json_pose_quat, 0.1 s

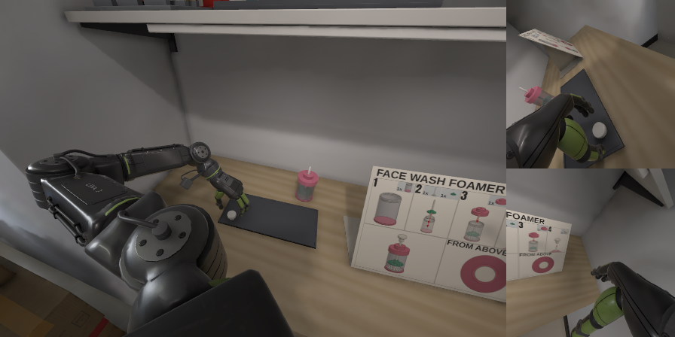R 545 -161 358, 0 0 -100, 100 0 0, 96, tips 15 -12 123, 21 106 124, 4 106 125, -13 107 122, -28 104 102. L 202 503 57, -1 -1 -100, -71 70 1, 61, tips 15 -9 124, 24 -84 125, 6 -85 125, -10 -41 65, -21 -39 59. Base. Head 62 38. Camera 62 78 581, 37 69 -62, 88 -47 0
{"right": {"position": [0.545, -0.161, 0.358], "rotation": [0.001, -0.707, -0.707, 0.001], "gripper": 0.096, "thumb": [0.015, -0.012, 0.123], "index": [0.021, 0.106, 0.124], "middle": [0.004, 0.106, 0.125], "ring": [-0.013, 0.107, 0.122], "little": [-0.028, 0.104, 0.102]}, "left": {"position": [0.202, 0.503, 0.057], "rotation": [0.008, 0.384, -0.923, 0.000], "gripper": 0.061, "thumb": [0.015, -0.009, 0.124], "index": [0.024, -0.084, 0.125], "middle": [0.006, -0.085, 0.125], "ring": [-0.010, -0.041, 0.065], "little": [-0.021, -0.039, 0.059]}, "base": [0.000, 0.000, 0.000], "head": [1.082, 0.665]}

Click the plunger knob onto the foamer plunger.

{"left": {"position": [0.202, 0.503, 0.041], "rotation": [0.006, 0.384, -0.923, -0.001], "gripper": 0.049, "thumb": [0.015, -0.016, 0.124], "index": [0.024, -0.078, 0.125], "middle": [0.006, -0.081, 0.125]}}
